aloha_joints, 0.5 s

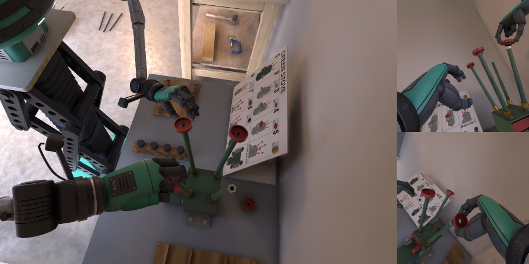R joints -20 41 22 123 76 -49 -27, 431 -292 401, 38 28 -88, 78 41 47, 36, tips 15 20 124, 24 71 125, 6 72 125, -10 43 56, -22 41 51. L joints 35 24 -97 81 -93 -67 151, 429 -65 271, 76 -58 -30, -37 -1 -93, 54, tips 15 -12 124, 24 -81 125, 6 -81 125, -10 -40 66, -21 -39 60. Torso joints 446. Base. Camera 511 -445 883, -7 49 -87, 99 17 2
[0.610, 0.421, -1.697, 1.406, -1.632, -1.172, 2.641, 0.56, 0.015, -0.012, 0.124, 0.024, -0.081, 0.125, 0.006, -0.081, 0.125, -0.010, -0.040, 0.066, -0.021, -0.039, 0.060, -0.347, 0.711, 0.376, 2.143, 1.329, -0.849, -0.466, 0.38, 0.015, 0.020, 0.124, 0.024, 0.071, 0.125, 0.006, 0.072, 0.125, -0.010, 0.043, 0.056, -0.022, 0.041, 0.051, 0.446, 0.000, 0.000, 0.000]

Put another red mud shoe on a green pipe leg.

[0.610, 0.421, -1.697, 1.406, -1.631, -1.172, 2.641, 0.56, 0.015, -0.012, 0.124, 0.024, -0.081, 0.125, 0.006, -0.081, 0.125, -0.010, -0.041, 0.065, -0.021, -0.039, 0.060, -0.375, 0.692, 0.368, 2.169, 1.301, -0.831, -0.472, 0.22, 0.017, 0.042, 0.119, 0.023, 0.061, 0.123, 0.006, 0.061, 0.122, -0.010, 0.043, 0.056, -0.021, 0.041, 0.052, 0.446, 0.000, 0.000, 0.000]
